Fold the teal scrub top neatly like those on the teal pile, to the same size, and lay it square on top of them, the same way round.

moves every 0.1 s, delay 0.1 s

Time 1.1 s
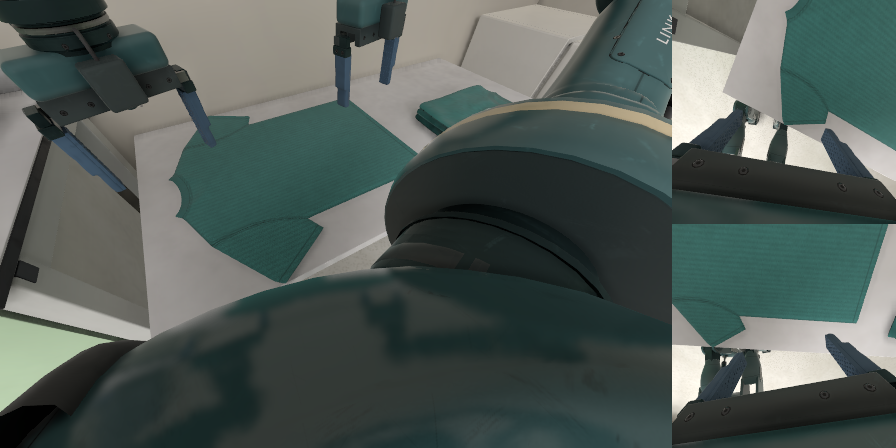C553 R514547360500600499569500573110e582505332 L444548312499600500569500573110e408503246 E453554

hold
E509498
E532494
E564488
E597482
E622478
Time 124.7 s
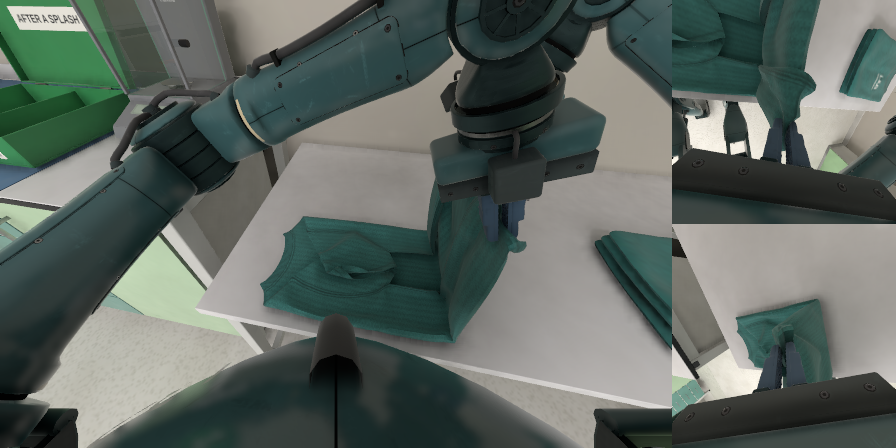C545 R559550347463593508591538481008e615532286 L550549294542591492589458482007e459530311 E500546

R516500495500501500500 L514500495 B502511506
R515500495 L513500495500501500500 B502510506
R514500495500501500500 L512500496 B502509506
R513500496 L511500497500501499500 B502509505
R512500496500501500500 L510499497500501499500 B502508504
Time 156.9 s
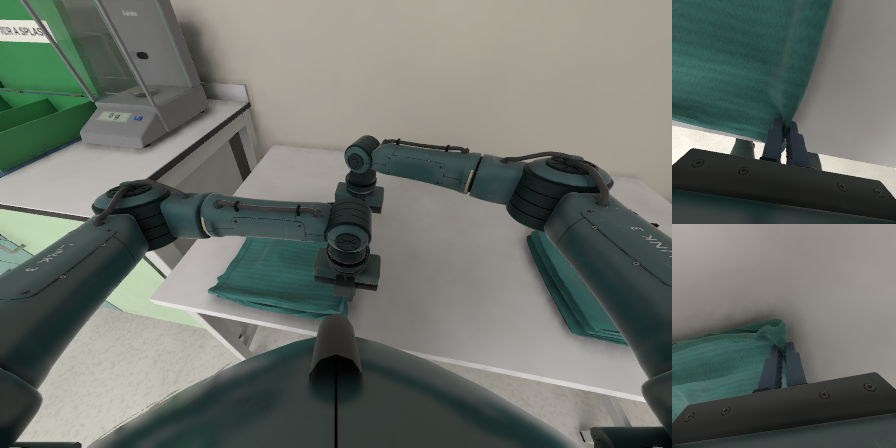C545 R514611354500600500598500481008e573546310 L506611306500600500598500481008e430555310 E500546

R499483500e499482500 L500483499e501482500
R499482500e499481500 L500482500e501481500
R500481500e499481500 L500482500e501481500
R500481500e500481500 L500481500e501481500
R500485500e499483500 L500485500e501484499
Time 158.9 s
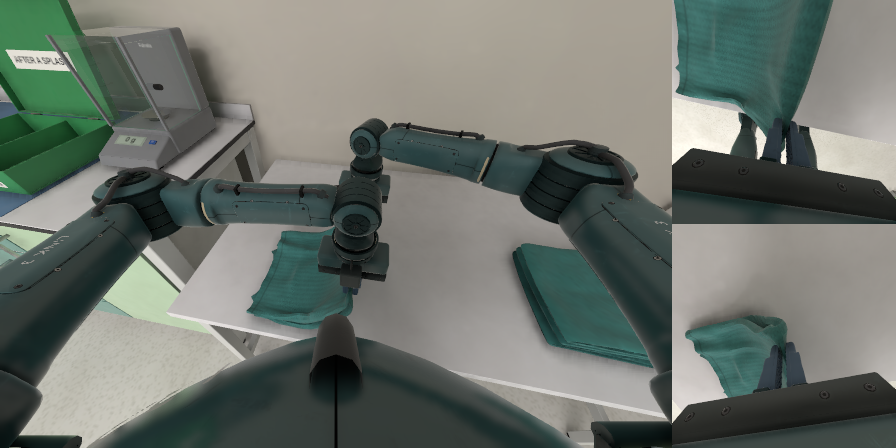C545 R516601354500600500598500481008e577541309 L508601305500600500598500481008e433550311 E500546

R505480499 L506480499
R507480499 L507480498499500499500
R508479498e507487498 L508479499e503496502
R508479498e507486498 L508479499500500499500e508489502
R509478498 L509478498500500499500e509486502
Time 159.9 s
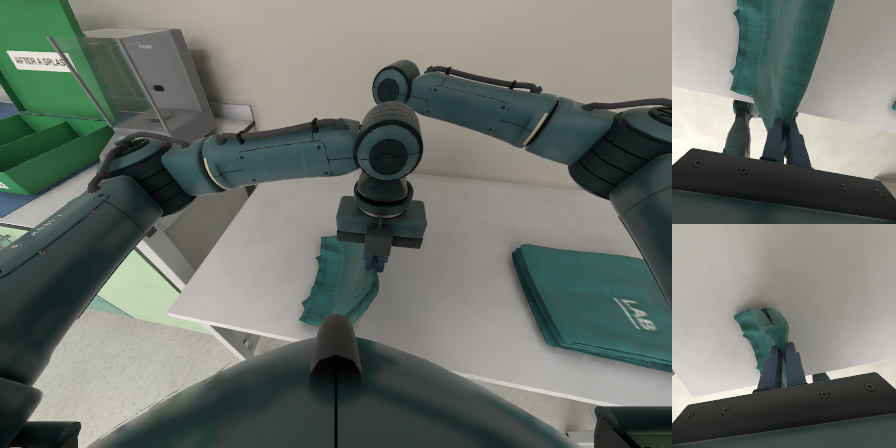C545 R525579352502600500598498481008e584530307 L518579303505600498598495481008e440540313 E500546

R513477498 L514478498499500497500
R514478497 L514478497499500497500e510483500
R516479497500500499500 L515478497500500496500e507478499
R516479497 L516480496499500496500e510480498
R516481497499500498500 L516480497499500496500e512489498
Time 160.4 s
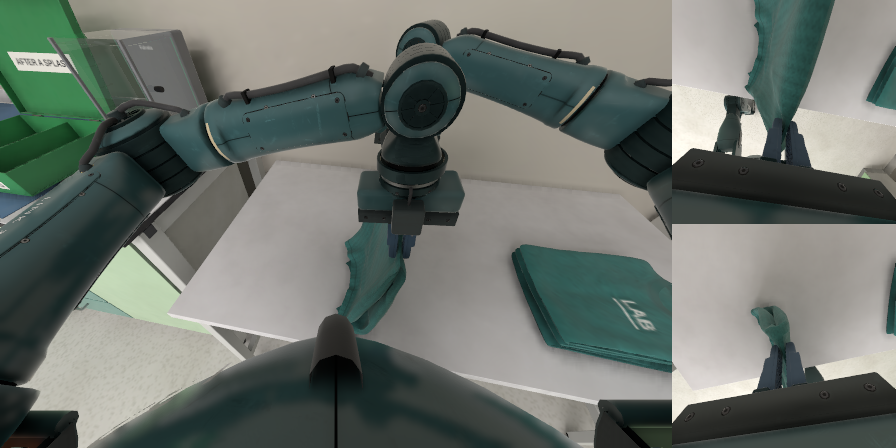C545 R533567351503600500598497481008e589524305 L525567302511599498598489482008e445531313 E500546

R517478497 L518478497499500496500e513490498
R517481496e510486492 L518481496499500496500
R519481496500500499500e510481490 L518482497499500495500
R519482496500500498500e510486490 L519483497499500495500
R519483496e510488490 L519483497499500495500
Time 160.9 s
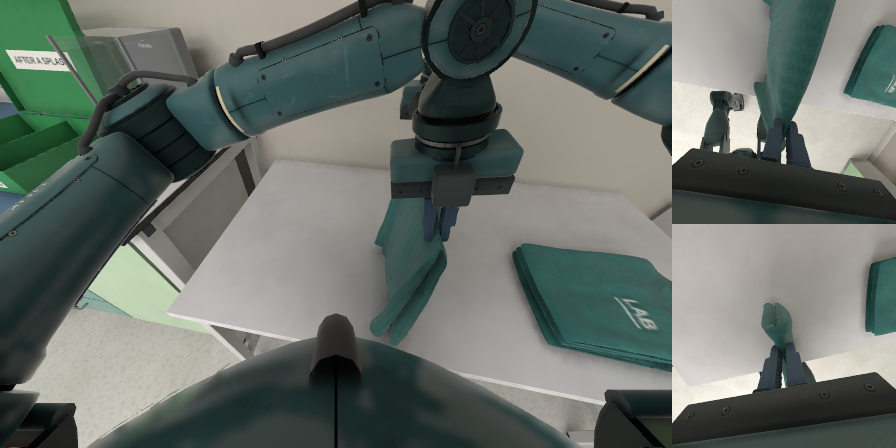C545 R544554349506600499598494481008e595516299 L537555300520598495596479482008e454525311 E500546

R519484497499500499500e508484489 L519484497499500495500
R520484497499500498500e508483488 L519484496499500494500
R519485496e508485488 L520485496500500494500
R519486496500500499500e509488488 L520486497500500495500
R519487496500500498500e508489489 L520487496499500495500
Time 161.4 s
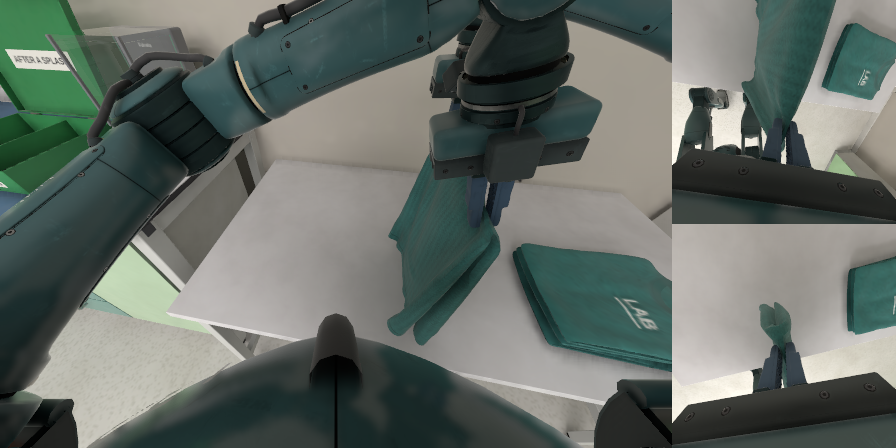C545 R554547347508600498598492481008e599509294 L546547298529596494594471482007e459522310 E500546

R519488497e507489489 L519488496499500494500
R519489497e507491490 L519489496499500494500
R518489496500500499500e506491490 L518489497499500495500
R518490496500500498500e505490490 L518490497499500495500
R517491497e505492491 L517491497499500495500
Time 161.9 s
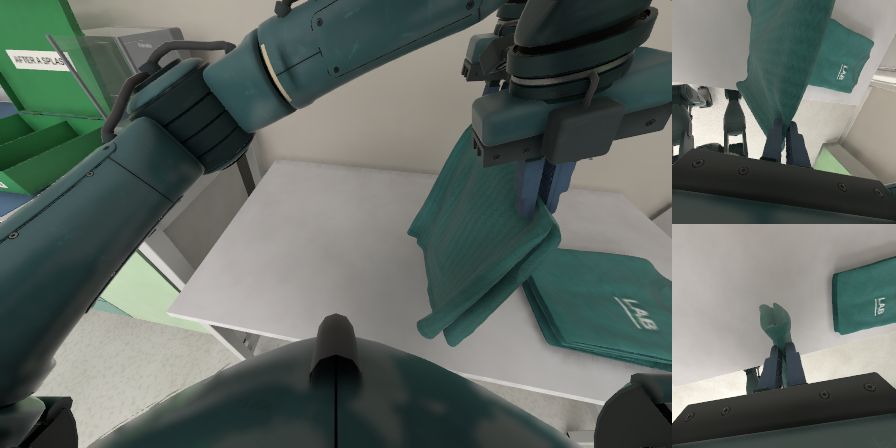C545 R564541345510599498598490481008e603504288 L557541296538592493591461483007e466520307 E500546

R517492497499500498500e504492491 L517491497499500495500
R516493497e503492491 L516492497499500495500
R515493497500500499500e504494491 L515493497499500496500
R514493497500500499500 L514494498499500496500
R513494497500500499500 L513495497500500496500
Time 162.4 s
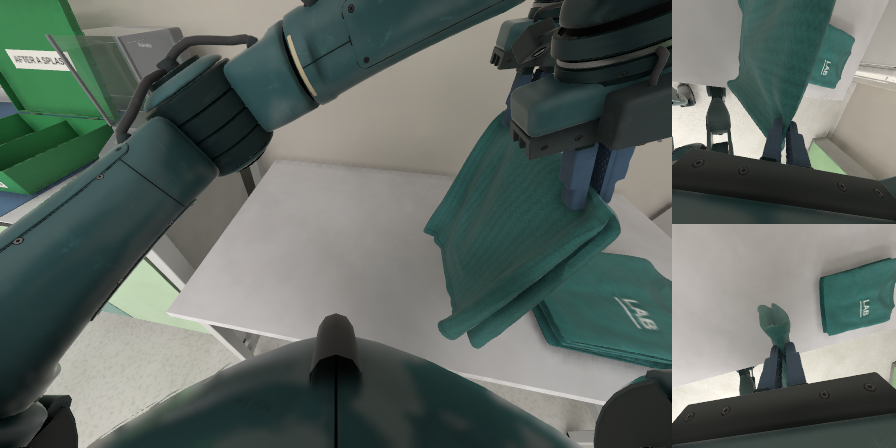C545 R573536343513599497597487481008e605500283 L566537294545589491587454484007e471519305 E500546

R511495498500500499500e503496494 L511495498500500496500e504495497
R506497499 L507497498e502494498
R502499500
hold
hold
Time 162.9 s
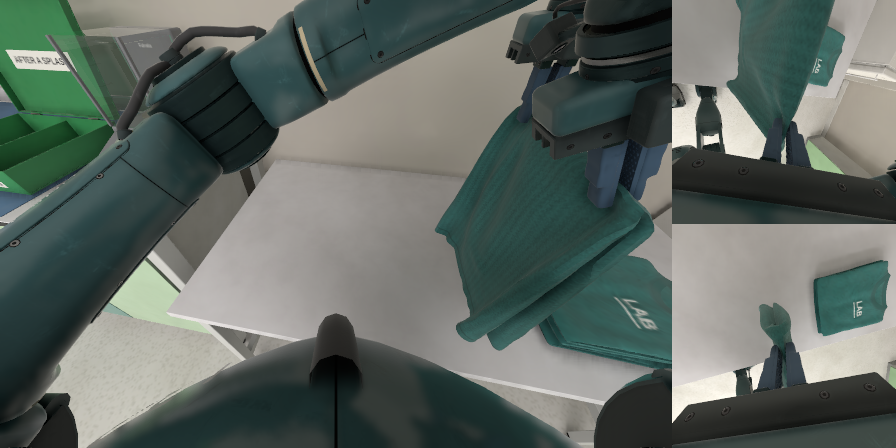C545 R577535342514599497597486482007e606499281 L570535293549587491585450483007e473518304 E500546

hold
hold
hold
hold
B500499500
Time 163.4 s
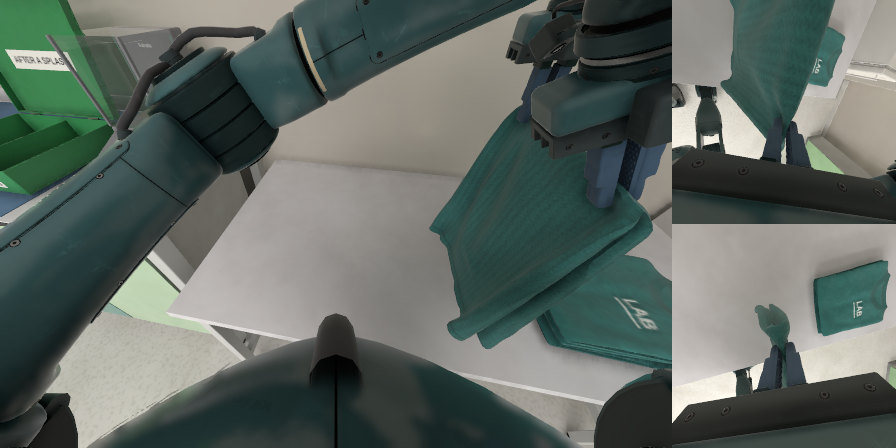C545 R577535342514599497597486481007e606499281 L570535293549587491585450484007e473518304 E500546

B500496500
B499493500
B499491500
B499489500
B499487500
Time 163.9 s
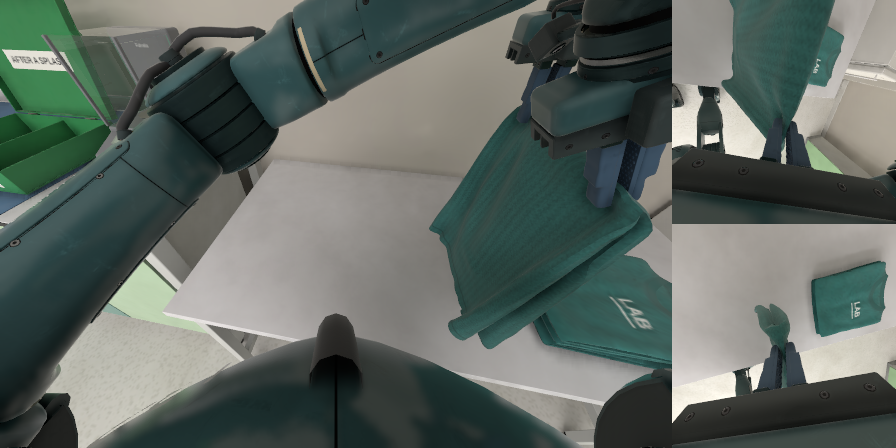C545 R577535342514599497597486481007e606499281 L570535293549587491585450484007e473518304 E500546

R500500500 B498484500
B498482500
B498480500
B498479500
B498476500
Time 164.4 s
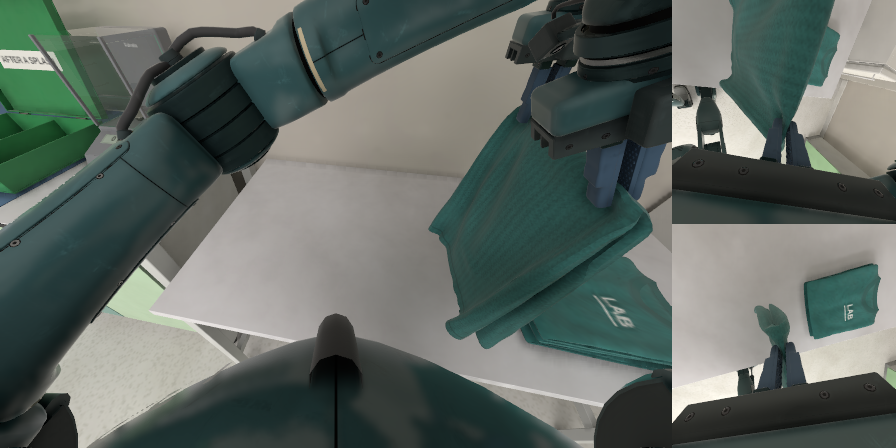C545 R577535342514599497597486481007e605499281 L570535293549587491585450484007e472518304 E500546

B498474500
B497473500
B497471500
B497470500
B497468500
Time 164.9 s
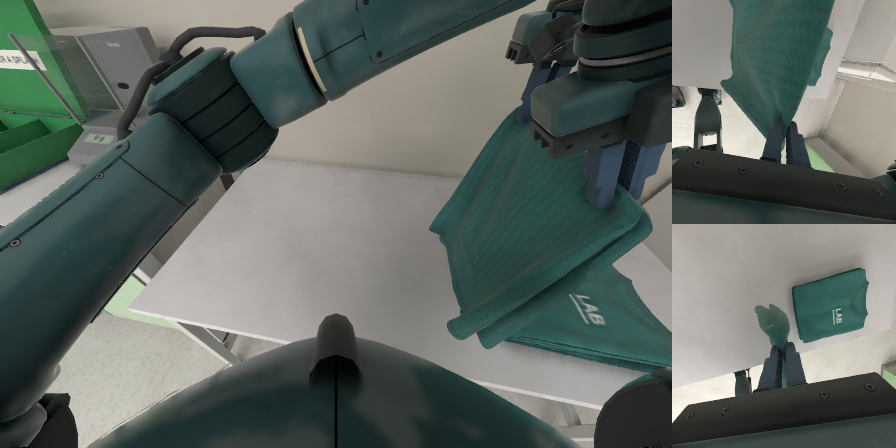C545 R577535342514599497597486481007e605499281 L570535293549587491585450484007e472518304 E500546

B497467500
B497465500
B496464500
B496463500
B496463500
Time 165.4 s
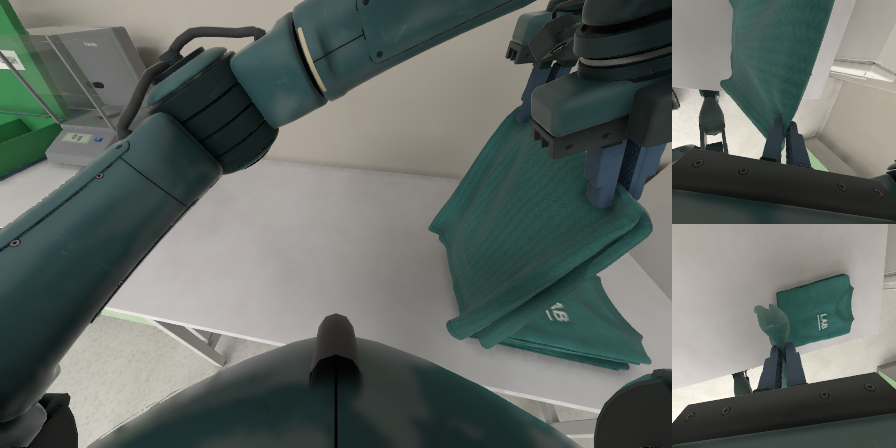C545 R577535342514599497597486481007e604499281 L570535293549587491585450484007e471518304 E500546

B496462500
B496462500
B497461500
B497461500
B496460500
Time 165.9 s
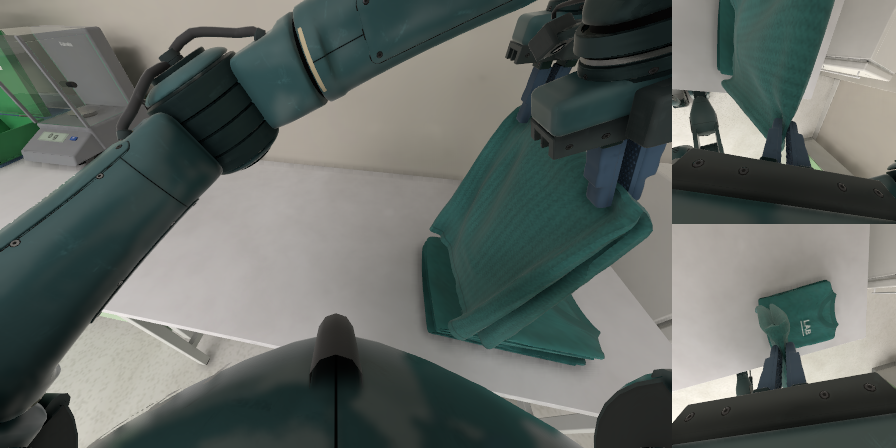C545 R577535342514599497597486481007e606499281 L570535293549587491585450484007e473518304 E500546

B496460500
B496461500
B496461500
B496461500
B496462500
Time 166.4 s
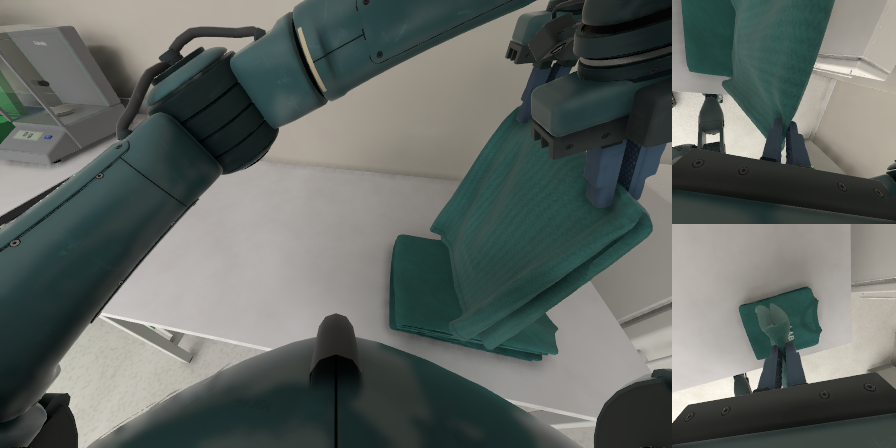C545 R577535342514599497597486481007e606499281 L570535293549587491585450484007e473518304 E500546

B496463500
B497463500
B497464500
B497466500
B497467500
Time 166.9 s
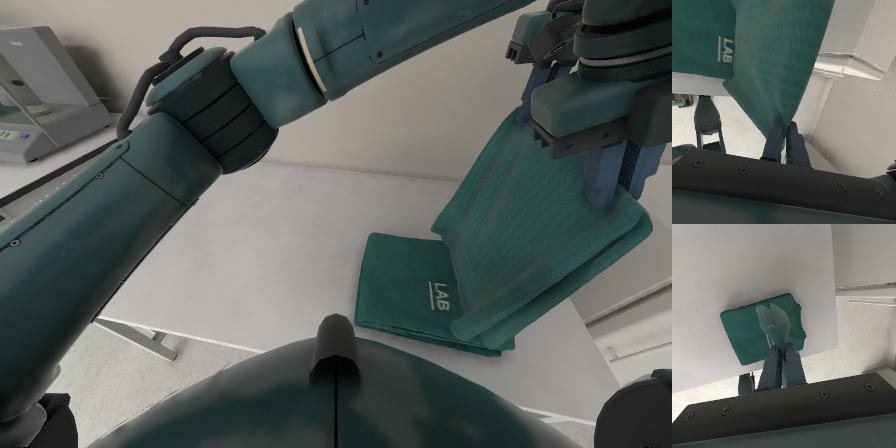C545 R577535342514599497597486481007e606499281 L570535293549587491585450484007e473518304 E500546

B497468500
B497469500
B497471500
B497473500
B497474500
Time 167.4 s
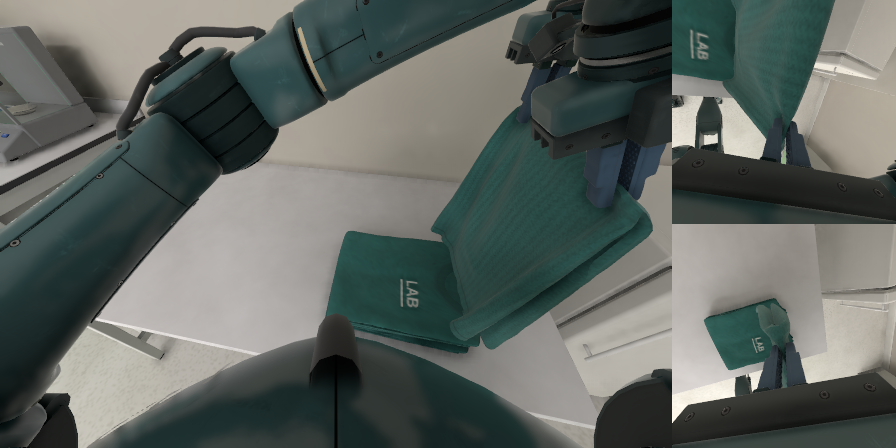C545 R577535342514599497597486481007e605499281 L570535293549587491585450484007e472518304 E500546

B498476500
B498478500
B498480500
B498482500
B498485500
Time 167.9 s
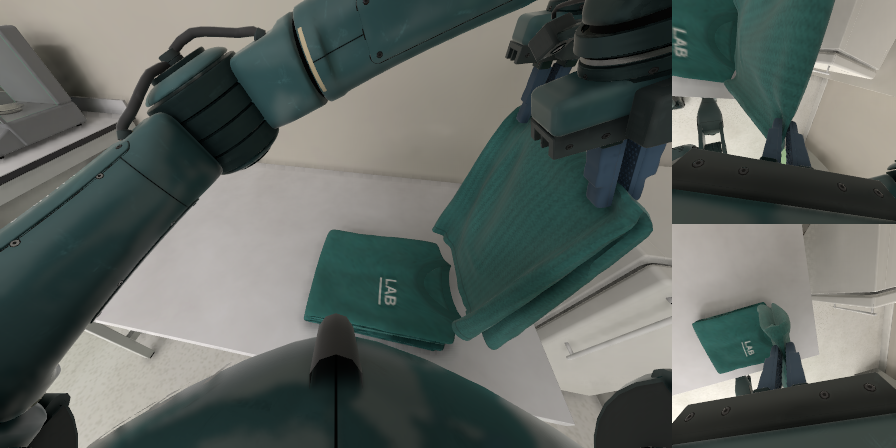C545 R577535342514599497597486481007e605499281 L570535293549587491585450484007e472518304 E500546

B499487500
B499489500
B499491500
B499493500
B500496500
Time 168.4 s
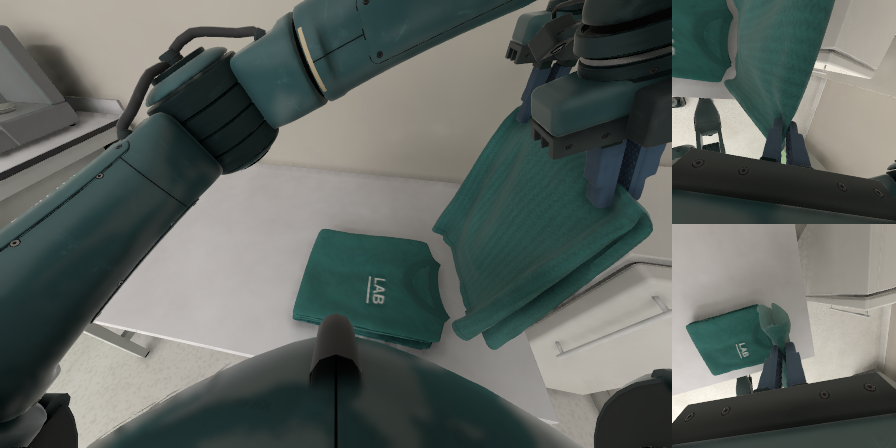C545 R577535342514599497597486481007e606499281 L570535293549587491585450484007e473518304 E500546

B500498500
hold
L500499500
hold
hold
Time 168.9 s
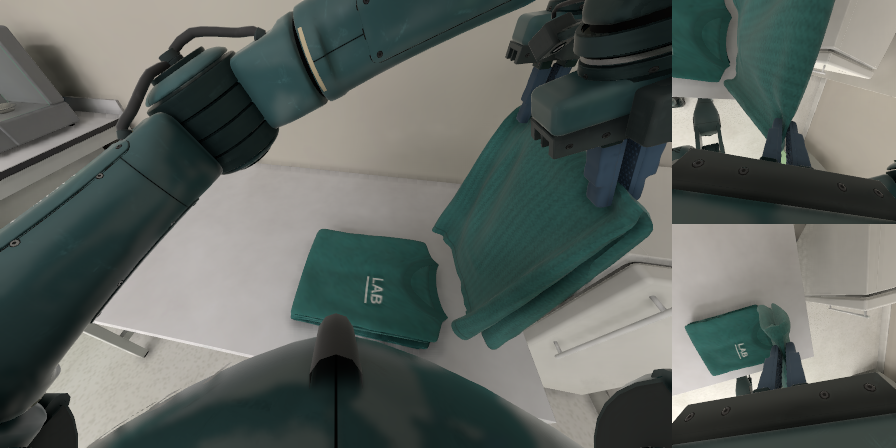C545 R577535342514599497597486481007e606499281 L570535294549587491585450484007e473518304 E500546

hold
hold
E496501
E478504
E453508
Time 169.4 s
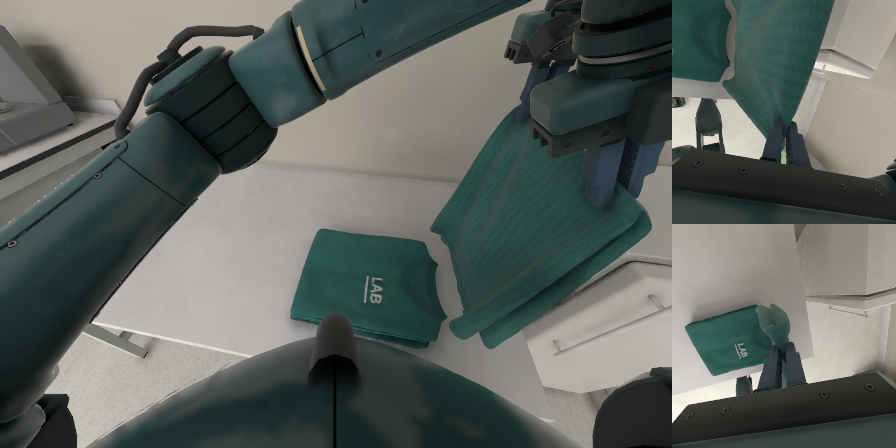C545 R576535343514599497597486482007e606499282 L569535294549587491585450484007e473518304 E499546

E435511
E438510
E459507
hold
hold
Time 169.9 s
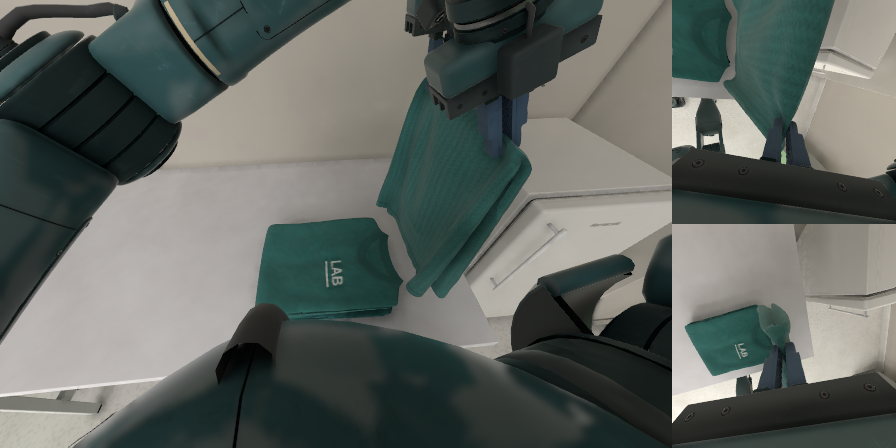C548 R542534360514599501599486510007e588498309 L549534311550587505586450508007e453517294 E484549

hold
hold
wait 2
R503502501 L502502501500500497500
R506505502 L505505502500500494500
R507507503500500499500 L506507503501500493500
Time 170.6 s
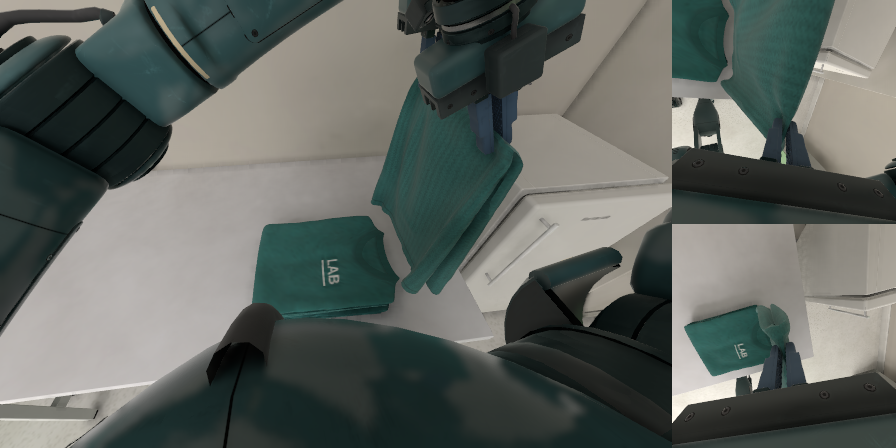C548 R542535361514599501598486511007e587498311 L549535313553584506584446509007e452519294 E483549

R508507503 L506507502501500493500
R508507503500500499500 L505508503501499493500
R507508503 L505509503501499494500
R506509502500500499500 L504509502501500494500
R506509502 L504510501500500494500
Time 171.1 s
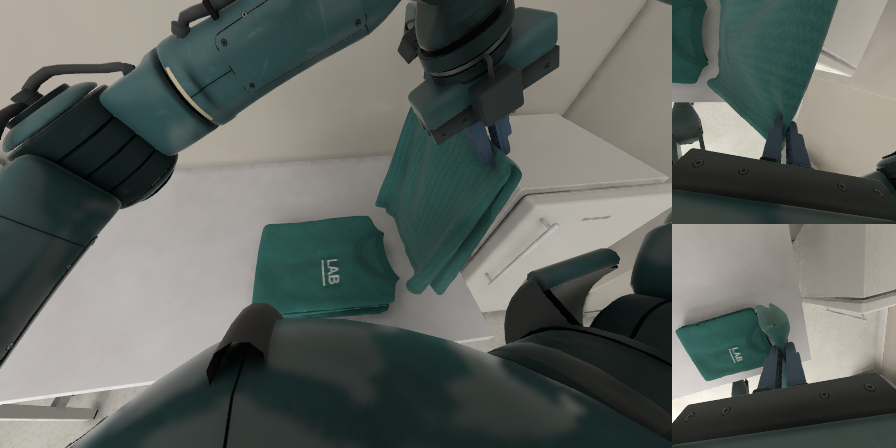C548 R545539363515599501598485511007e589500311 L552539314562578507577437509007e449525295 E483549

R505509502500500499500 L503510501500500496500
R503510502 L502511501500500498500
R501512501501500499500 L500513501500500499500
R500513500501500498500 L499514500
R499514500500500498500 L498514499
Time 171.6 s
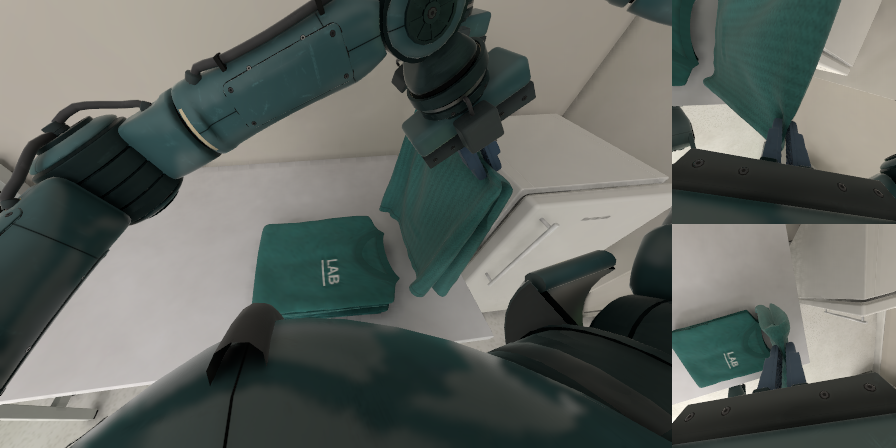C548 R547546363518598502598482511007e591503311 L552547314566574507574433509007e446532296 E483549

R497515500 L496515499
R496515500500500498500 L495514500
R495514499e497500502 L495511499
R493511499501500498500 L492509499
R491508499 L489507499500500501500
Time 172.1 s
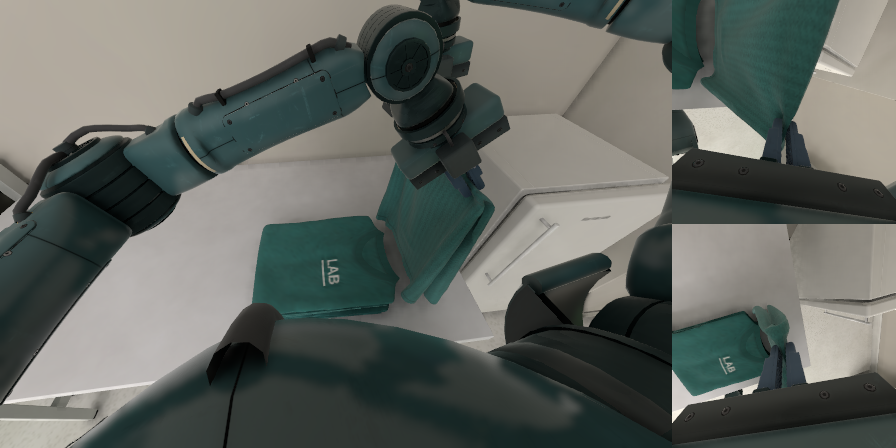C548 R545553363521598502597479511007e590505312 L550553314566574507574433509007e443536296 E483549

R487507498500500498500 L486506499
R484505498 L484505498500500502500e484499499
R482505498500500498500 L481505498500500502500
R481505498500500498500 L481504497
R481505498500500498500 L482506497500500501500
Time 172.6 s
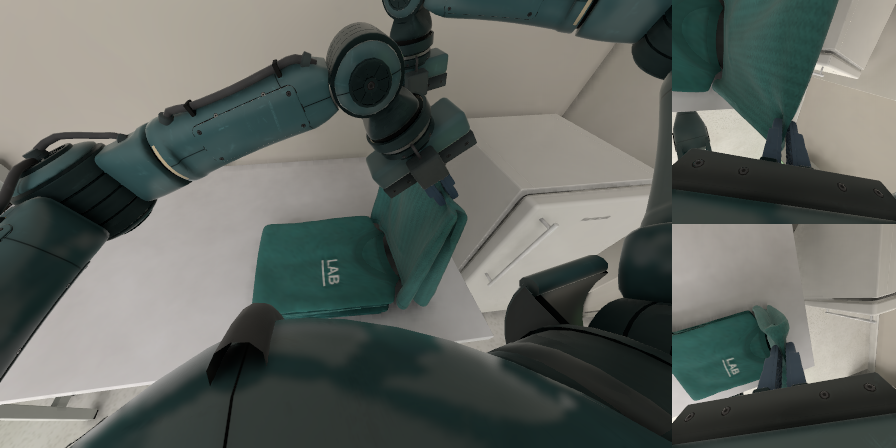C548 R536557362525597503596475511007e583504316 L540557313564576507576435509007e434538296 E483549

R482505498500500498500 L483506498
R483506498501500498500 L484506498
R484506498501500498500 L484506498
R484506498500500498500 L484506498
R484506498500500497500e482497504 L485507498
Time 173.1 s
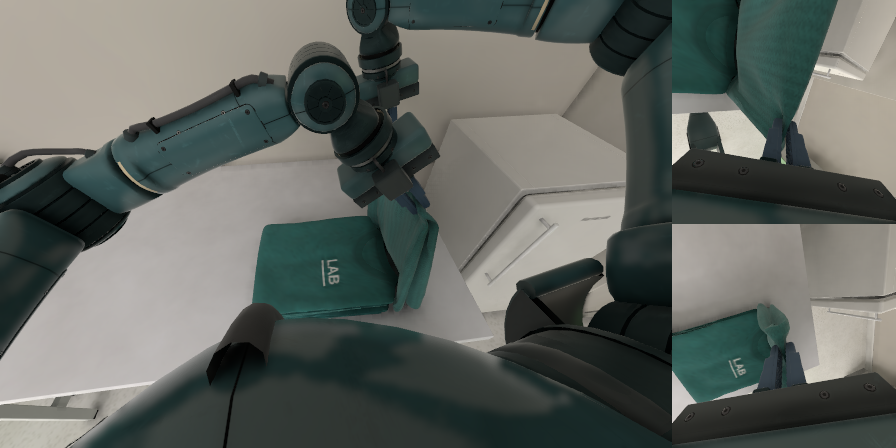C548 R528560361528596503595471511007e576504319 L532560312564576507576436509007e427541295 E483549

R484506498 L485507498
R484506498501500498500 L485507498
R485508498501500497500 L486507498
R486508499500500497500 L486507498
R486508499500500497500 L486507498
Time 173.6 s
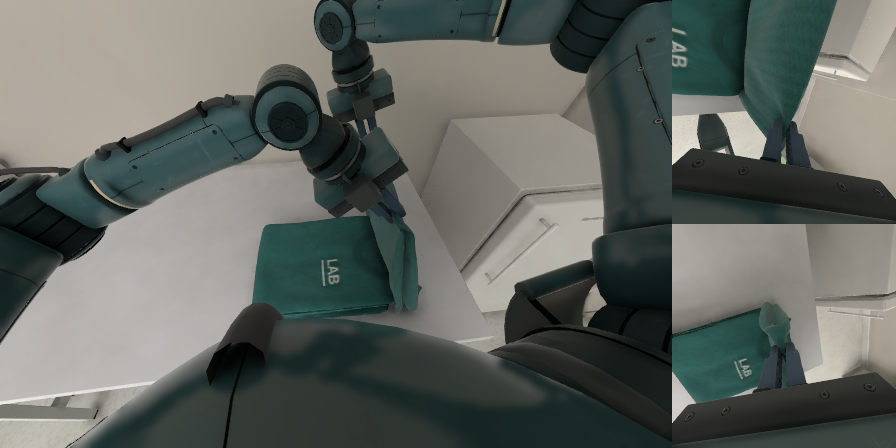C548 R518564360534594504593466510007e565504322 L523564311564576507576435509007e417545291 E483549

R486507498 L487508498
R487508498501500498500 L487508499
R488508499501500497500 L488508499
R488508499500500497500 L488508498
R489508498500500497500 L489508498
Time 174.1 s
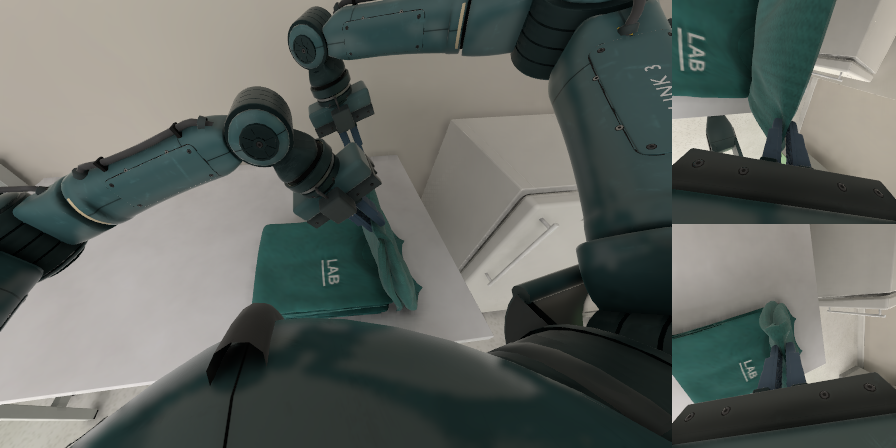C548 R511569360539592504592461510007e556506324 L516569310564576507576435509007e410549288 E483549

R490508498 L490508499500500499500
R490507499500500498500 L490508499e488504493
R490507499500500498500 L490508499
R491507499500500498500 L491506499
R492507499501500498500e486501500 L492507499500500499500
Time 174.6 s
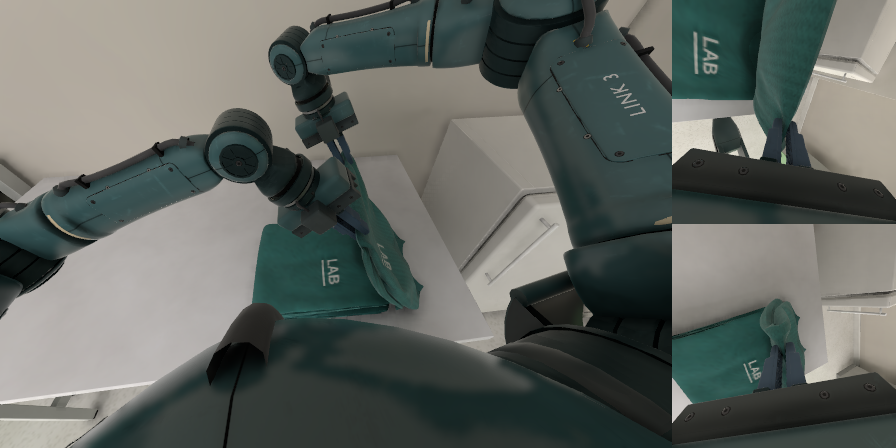C548 R506572359542591504590458510007e550508325 L511572310565576507575435509007e406551285 E483549

R492507499501500498500 L493507499
R492506499500500498500 L492506499
R493506499500500498500 L493505499501500499500
R494506499500500498500 L494505499
R495505499 L495505499
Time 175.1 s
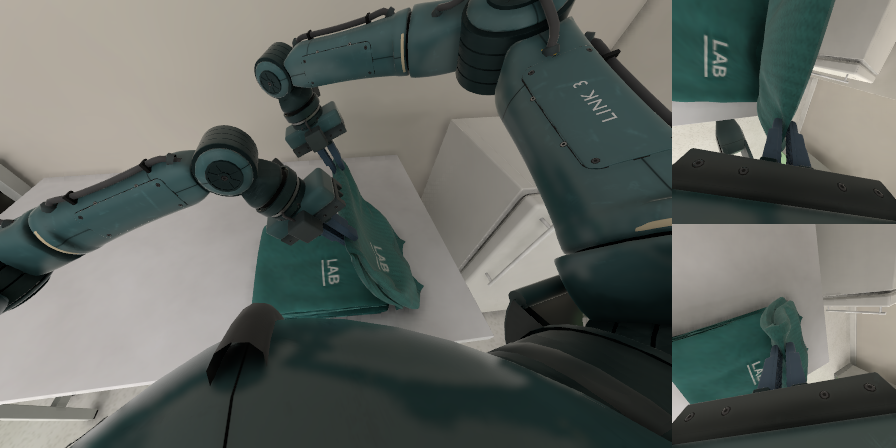C548 R502576358546589505588454510007e544510325 L507576309566574508574433508007e401554282 E483549

R497503500
L499501500
hold
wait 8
R501500500 L501500500 B500501500
R503500500 L503500500 B500503500
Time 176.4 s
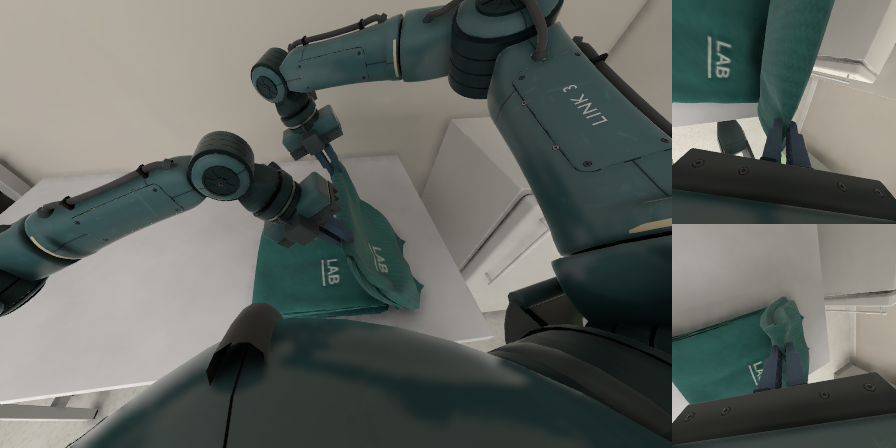C548 R501577358546589505588453510007e542511325 L506577309566574508574433508007e400555281 E483549

R504499500 L504500501 B501504500
R505499501 L505500501 B501505500
R507500501 L507500501 B502507500
R508500501 L509500501 B502509500
R509500501 L509500501 B502510500
